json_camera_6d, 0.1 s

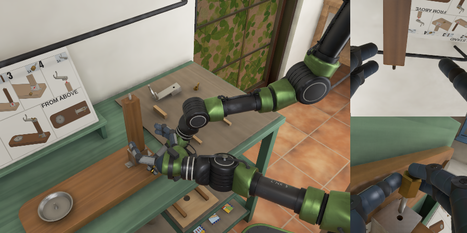R -66 172 997, -64 77 1, -21 -16 -96, 10, tips 0 -15 144, 12 8 144, -12 17 147. L -80 60 855, -66 -50 56, -76 46 -47, 72, tips 0 45 145, 12 -44 147, -12 -44 147. Base. Camera 859, -1 -74 -67
{"right": {"position": [-0.066, 0.172, 0.997], "rotation": [0.737, 0.621, -0.266, -0.213, -0.160, -0.964], "gripper": 0.010, "thumb": [0.000, -0.015, 0.144], "index": [0.012, 0.008, 0.144], "middle": [-0.012, 0.017, 0.147]}, "left": {"position": [-0.080, 0.060, 0.855], "rotation": [0.025, 0.732, 0.680, -0.755, 0.460, -0.467], "gripper": 0.072, "thumb": [0.000, 0.045, 0.145], "index": [0.012, -0.044, 0.147], "middle": [-0.012, -0.044, 0.147]}, "base": [0.000, 0.000, 0.000]}

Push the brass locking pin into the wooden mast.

{"right": {"position": [-0.067, 0.169, 0.998], "rotation": [0.730, 0.630, -0.265, -0.212, -0.160, -0.964], "gripper": 0.000, "thumb": [0.000, -0.005, 0.141], "index": [0.012, 0.006, 0.143], "middle": [-0.012, 0.000, 0.140]}, "left": {"position": [-0.080, 0.060, 0.855], "rotation": [0.025, 0.733, 0.680, -0.755, 0.460, -0.467], "gripper": 0.072, "thumb": [0.000, 0.045, 0.145], "index": [0.012, -0.044, 0.147], "middle": [-0.012, -0.044, 0.147]}, "base": [0.000, 0.000, 0.000]}
